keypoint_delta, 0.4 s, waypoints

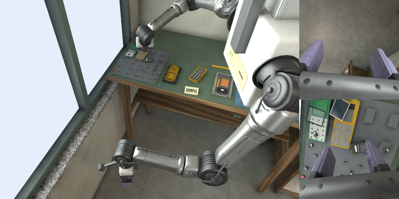R -19 836 1156, -3 88 48, 100 0 5, 62. L -82 972 456, 0 100 0, -4 0 100, 94. Base. Camera 1787, 1 74 67, 100 -1 0

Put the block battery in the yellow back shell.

R524553498500502497500503497 L500500500 B500500500
